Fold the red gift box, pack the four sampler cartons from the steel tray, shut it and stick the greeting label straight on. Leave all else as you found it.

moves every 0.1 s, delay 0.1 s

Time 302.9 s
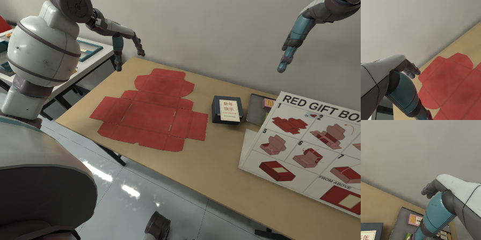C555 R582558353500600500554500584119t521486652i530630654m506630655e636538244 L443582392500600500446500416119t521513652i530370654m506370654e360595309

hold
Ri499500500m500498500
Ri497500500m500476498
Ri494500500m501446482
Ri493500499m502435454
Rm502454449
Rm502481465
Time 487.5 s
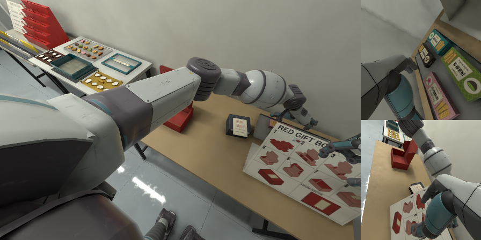C555 R607596276498600500462500592039t521517653i522599655m508554593e642541142 L652659358519591538412499547119t522531641i530353643m506353643e513574345

hold
hold
L500512499
L498525499
L497532499
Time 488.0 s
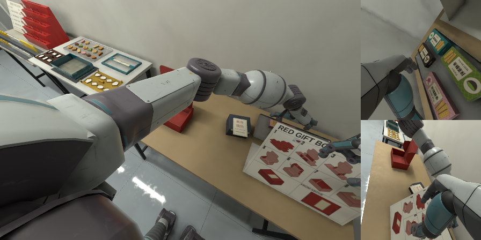C555 R607596276498600500462500592039t521517653i522599655m508554593e642541142 L653661358519591537412500547119t522531641i530353643m506353643e514577343

L499527501
L500521501
L499519499
L499511499
L500504499
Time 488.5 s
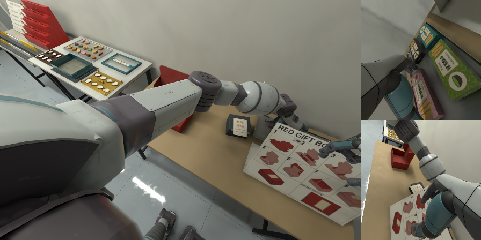C555 R607595276498600500462500592039t521517653i522599655m508554593e642541142 L652674357519591537412500547119t522531641i530353643m506353643e515584339

hold
Lt500498501i500504502m500501501
Lt500495504i500507505m500505504
Lt500491506i500510507m500508506
Lt500490506i500511507m500510507
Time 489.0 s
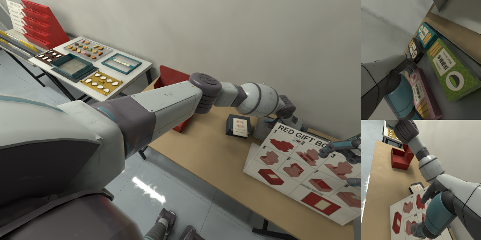C555 R607596276498600500462500592039t521517653i522599655m508554593e642541142 L652674357519591538412500547119t521529643i530356645m506355645e515584338

Lm500511507
Lt500495502i500508504m499505503
Lt500494504i500504502m499505503
Lt500500499i500509503m500505501
Lt500498500i500510504m500506502
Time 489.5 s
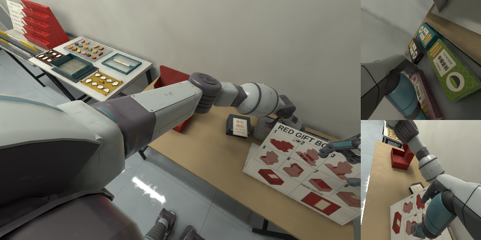C555 R607596276498600500462500592039t521517653i522599655m508554593e642541142 L652674357520591537412500547119t521522648i530364651m506366653e515584339

Lt500495501i500511504m500507501
hold
hold
Lt500496501
L500500502
L500497502
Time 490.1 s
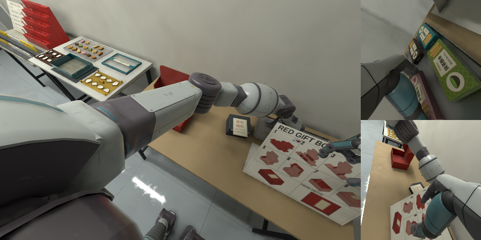C555 R607596276498600500462500592039t521517653i522599655m508554593e642541142 L652673357520591537412500547119t521521648i529369653m506370654e515584339

L500491501
L500483500
L500475500
L500472500
L500480500
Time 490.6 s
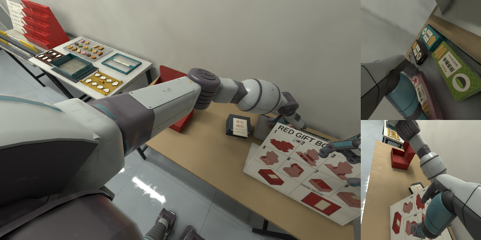C555 R607595276498600500462500592039t521517653i522599655m508554593e642541142 L652666358519591538412500547119t522521648i530371654m506371654e513579343

L500492499
hold
hold
hold
hold
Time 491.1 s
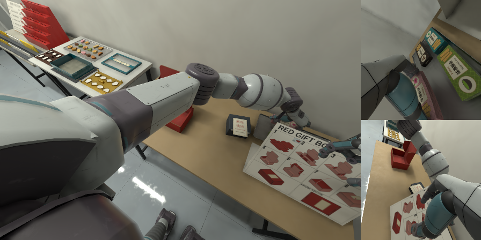C555 R607596276498600500462500592039t521517653i522599655m508554593e642541142 L652662357519591538412499547119t522521648i530371654m506371654e513578343

L500499500
L499498500
hold
hold
hold
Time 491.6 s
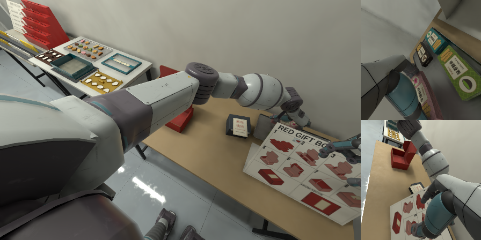C555 R607595276498600500462500592039t521517653i522599655m508554593e642541142 L652662358519591538412500547119t522521648i529371654m506371654e512577344

L482490511
L464480522e461486530
L452473531e450481536
L451475526e450483531
L449478522e447485528
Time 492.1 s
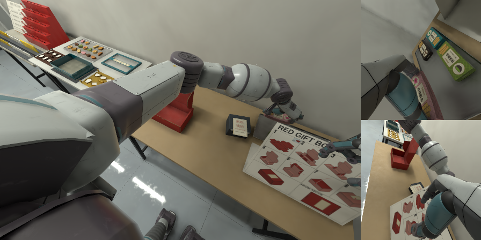C555 R607595276498600500462500592039t521517653i522599655m508554593e642541142 L636653367520590538412500547119t522521648i529371654m506371654e495571356

L447482515499501500500e445486525
L444486508e442488522
L441490503e441490518
L439492500e441491515
L440492499499501501500
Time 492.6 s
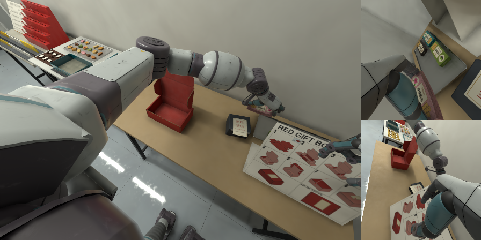C555 R607596276498600500462499592039t521517653i522599655m508554593e642541142 L610646372521590538412500547119t522521648i529371654m506371654e472566366

L440493497
L441494494
L442495487
L444497480e447494498
L445500474499501501500e449495496
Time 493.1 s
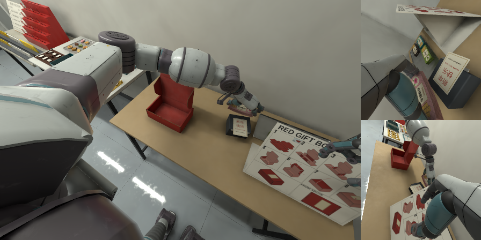C555 R607595276498600500462500592039t521517653i522599655m508554593e642541142 L581642368521590538412500548119t522521648i529371654m506371654e442563370

L447501472e450497493
L447502470e450500491
L448500470e451499489
L448501469499501501500
L448501469
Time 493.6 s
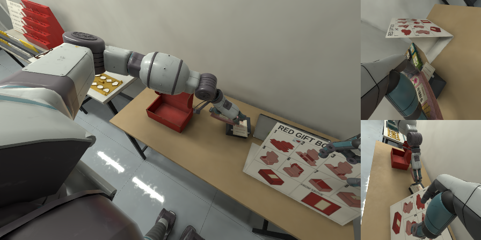C555 R607596276498600500462500592039t521517653i522599655m508554593e642541142 L554642354521590537413500549119t522521648i530371654m506371654e416562366

L448500470
L447501472
L445501480
L444501492500501500500
L444502508e450477472
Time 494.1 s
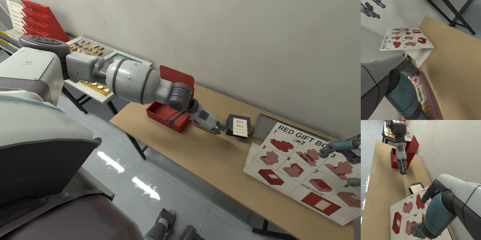C555 R607595276498600500462500592039t521517653i522599655m508554593e642541142 L527642342521590537413500550119t522521648i530371654m506371654e390561356

L446503521499501501500e455473473
L448503529
L449504531
L448504532
L449504533500501501500
